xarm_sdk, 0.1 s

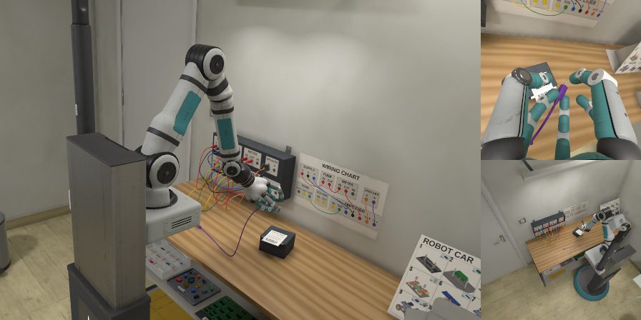R 565 -69 1008, 64 -35 -69, -71 -61 -35, 42, tips 0 -36 146, 35 -12 147, 22 29 147, -1 14 147, -6 -9 145. Base. Camera -544 -927 1688, 68 65 -34, 71 -70 9
arm.set_servo_cartesian([565.3, -68.5, 1008.4, -153.3, -39.7, -67.2])
arm.set_gripper_position(224)
arm.move_thumb(0.0, -36.5, 146.4)
arm.move_index(34.7, -11.6, 146.5)
arm.move_middle(21.8, 29.3, 146.5)
arm.move_ring(-1.1, 13.5, 147.3)
arm.move_little(-6.5, -9.0, 145.1)
base.move(0.0, 0.0, 0.0)

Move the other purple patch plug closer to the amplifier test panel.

arm.set_servo_cartesian([595.6, -15.0, 1022.6, -153.4, -40.2, -53.1])
arm.set_gripper_position(144)
arm.move_thumb(0.0, -36.6, 146.4)
arm.move_middle(21.9, 29.3, 146.5)
arm.move_ring(-3.0, 2.3, 143.1)
arm.move_little(-3.2, 0.9, 141.9)
